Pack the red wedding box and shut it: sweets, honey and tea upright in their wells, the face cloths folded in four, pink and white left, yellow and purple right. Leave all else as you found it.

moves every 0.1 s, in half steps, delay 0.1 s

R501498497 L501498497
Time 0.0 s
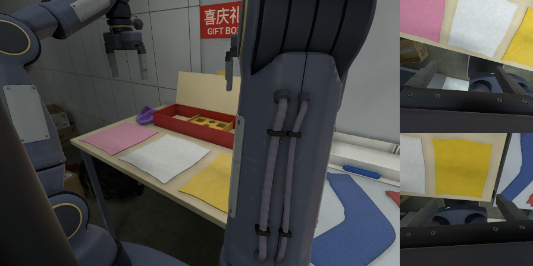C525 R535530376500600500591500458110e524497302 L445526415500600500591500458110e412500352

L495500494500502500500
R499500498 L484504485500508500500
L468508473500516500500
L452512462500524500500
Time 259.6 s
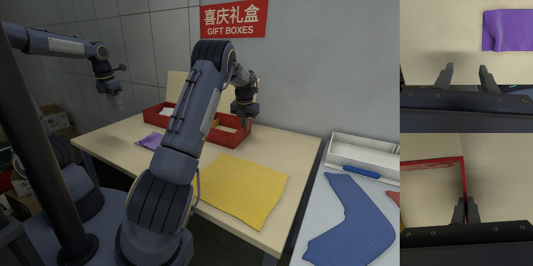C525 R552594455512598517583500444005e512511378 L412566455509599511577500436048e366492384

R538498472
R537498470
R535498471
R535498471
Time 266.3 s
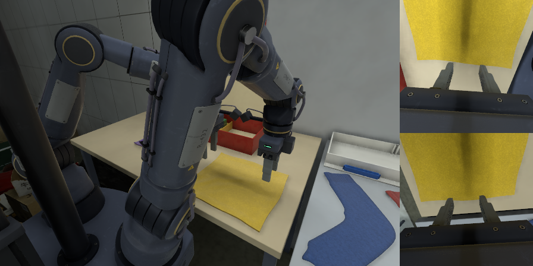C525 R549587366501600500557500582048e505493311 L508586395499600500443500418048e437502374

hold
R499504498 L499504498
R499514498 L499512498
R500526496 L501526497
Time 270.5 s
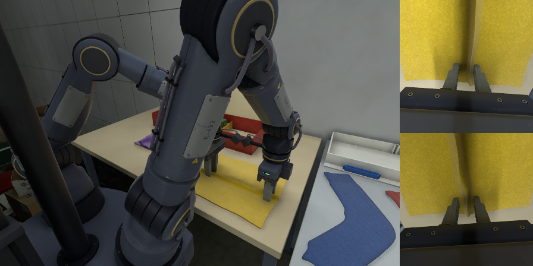C525 R550605364501600500559499581026e511493321 L509605393500600500441500419026e444507375

hold
hold
R497504499
R497504499500500500492 L498504501500500500492
R497502499
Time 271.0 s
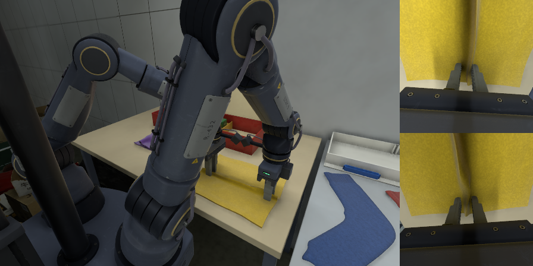C525 R550605364500600501559499581019e511493321 L509605393500600500441500419019e444507375

R498502501500500500495 L498504501500500500495
hold
R499504498500500500497 L496504500500500500496
hold
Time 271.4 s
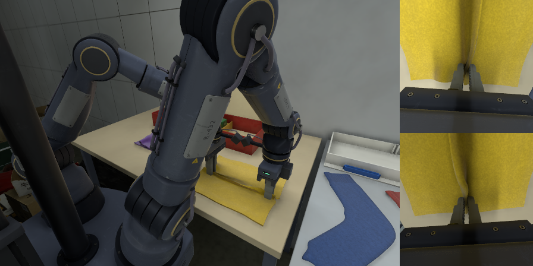C525 R550605364500600501559499581005e511493321 L510605393500600500441500419006e444507375

L496504500500500500497
hold
R499502498499500498497
hold
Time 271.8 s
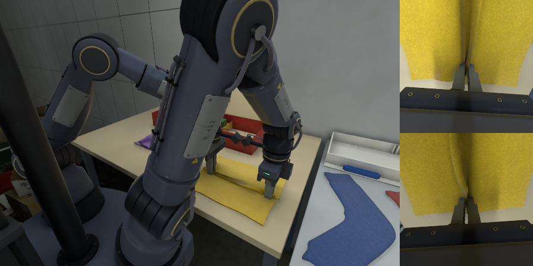C525 R550605364500600501559499581005e511493321 L510605393501600500441500419005e444507375

hold
hold
R497496499 L495496498
R497488497 L494488496501500502500
R493474494 L493476494
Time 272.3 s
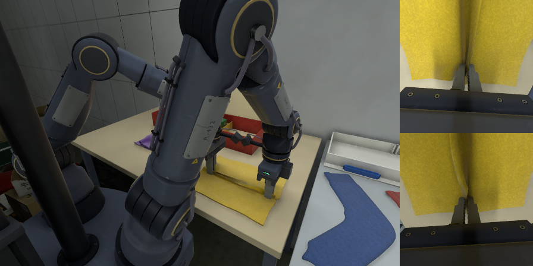C525 R550604364501600500559499581005e510493320 L509604393500600500441500419005e443506375

R490462493498500501500 L492462493
R490454492 L491454491
R490450492 L491452491502500499500
R490450492 L491452491
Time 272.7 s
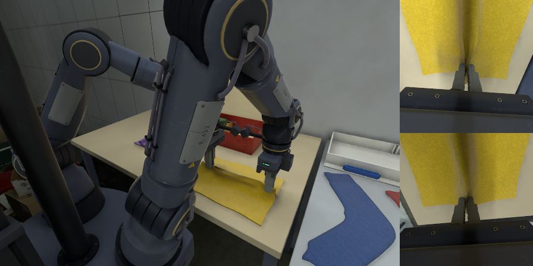C525 R549596362500600500559500581005e507493315 L508596391500600500442500419005e440504374

R490452493 L491452491
R490450492 L493450490
R490450492 L493450490
R491450491 L491450491
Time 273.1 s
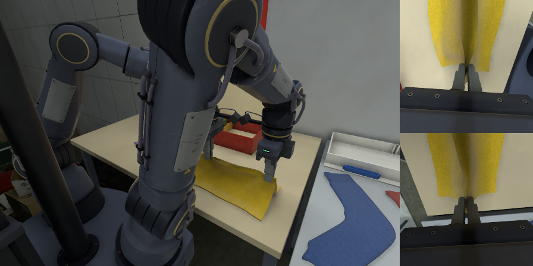C525 R547586361500600500559500581005e503493307 L507586389500600501442500419005e435501373

R491452491 L491452491
R492454493 L491454491501500502500e489492490
R492458493 L494458492e491494489
R493468494 L495468494e493496494
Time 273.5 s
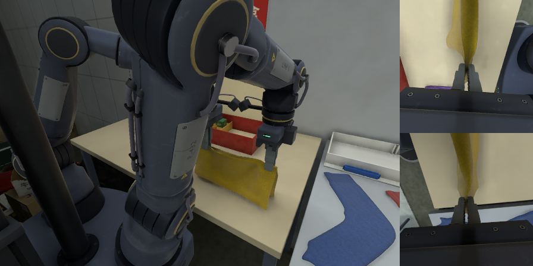C525 R546574359500600500559500581005e499494300 L505575387499600501441500419005e431498371

R494480496 L496480495
R497488499 L497490499
hold
hold
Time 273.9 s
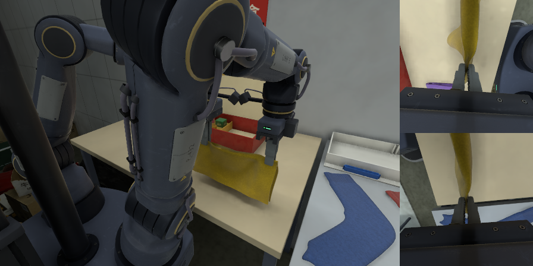C525 R546572359500600500559500581005e498495299 L505572387499600501442500419005e430498371

R497500499
hold
hold
L497498499
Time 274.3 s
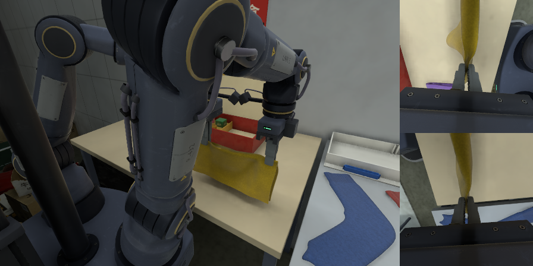C525 R545572359500600500559500581005e498495299 L505572387499600501442500419005e430498371

hold
hold
hold
hold
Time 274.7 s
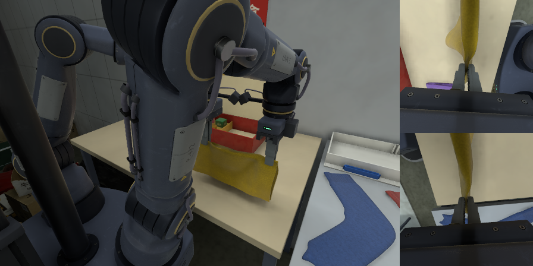C525 R545572358500600500559500581005e498495299 L505572387499600501442500419005e430498371

hold
hold
hold
hold
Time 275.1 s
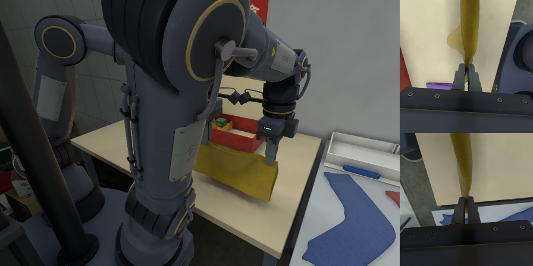C525 R545572359500600500559500581005e498495299 L505572387499600501442500419005e430498371

hold
hold
hold
hold
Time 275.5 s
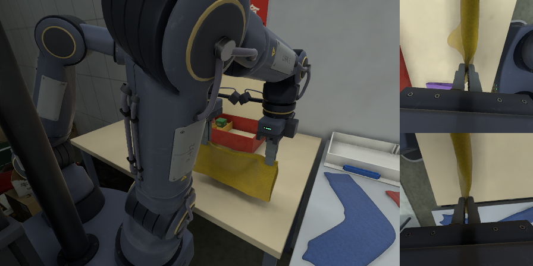C525 R545572359500600500559500581005e498495299 L505572387499600501442500419005e430498371

hold
hold
hold
hold
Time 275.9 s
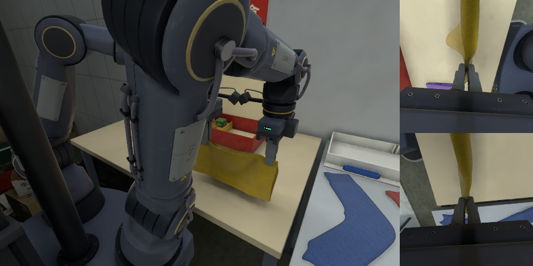C525 R545572359500600500559500581005e498495299 L505572387499600501442500419005e430498371

hold
hold
hold
hold
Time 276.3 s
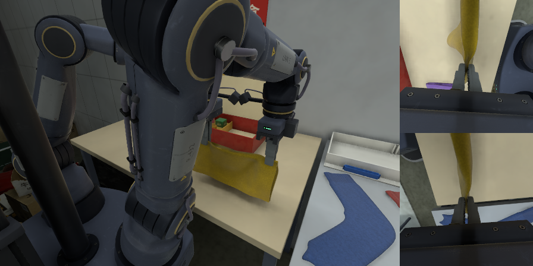C525 R545572359500600500559500581005e498495299 L505572387499600501442500419005e430498371

hold
hold
hold
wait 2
R499502503 L500502504
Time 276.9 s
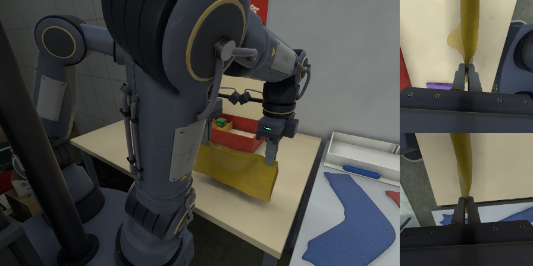C525 R545572359500600500559500581005e498495299 L505572387499600501442500419005e430498371

R504506509 L504506509
R509512516 L509512516
R514516522 L514518520
R515520524 L515520524
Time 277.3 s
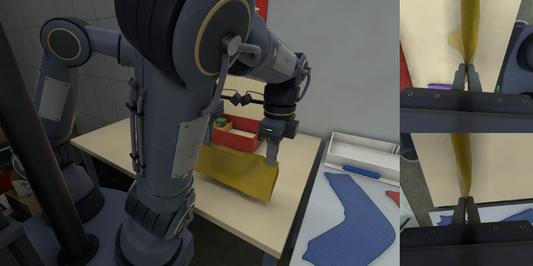C525 R548575362500600499559500581005e501494303 L507575390499600501442500419005e433499373

R515522524 L516522526
R517524523 L516524526
R515524524 L515526524
R515526524 L514526522
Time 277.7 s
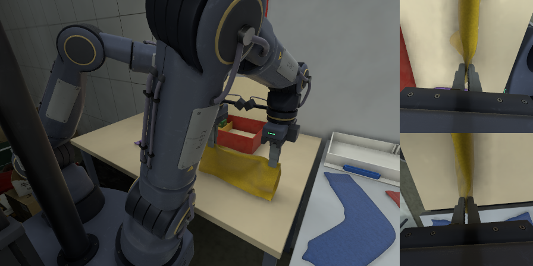C525 R552580367500600499559500581005e505493311 L511580396499600501442500419005e438503376

R514526522 L514526522
R514526522 L514528522
R514526522 L513526525
R514526522 L513526525
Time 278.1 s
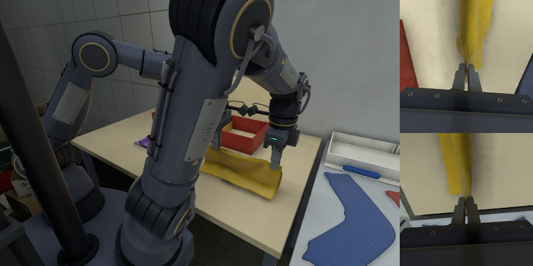C525 R555586372500600499559500581005e510493319 L515586401499600501441500419005e443506379

R514526522 L514526522
R514526522 L514528522
R514526522 L515528524
R514526522 L513526523
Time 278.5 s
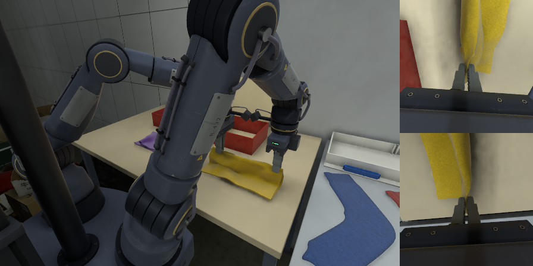C525 R559592377500600499559500581005e514494327 L518593406499600501442500419005e448511382

R515528524 L514526522e521524508
R514526522 L514526522e522524510
R514526522 L514526522e521524512
R512524521 L513524523e519524513
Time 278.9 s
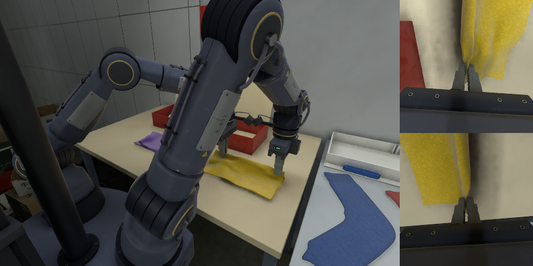C525 R563599383500600499559500581005e518496335 L522599411499600501441500419005e452516385

R511522519 L512524521
R508516514 L508518514
R507510510 L504510509
L502504504
